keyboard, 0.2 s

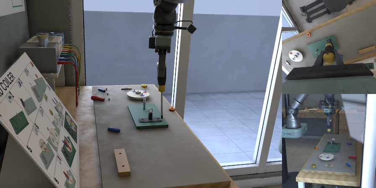R 75 224 883, 0 100 0, -8 0 -100, 32. Base. Camera 429, 1 32 95, 100 -3 0

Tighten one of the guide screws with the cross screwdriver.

> s1 e24 x9
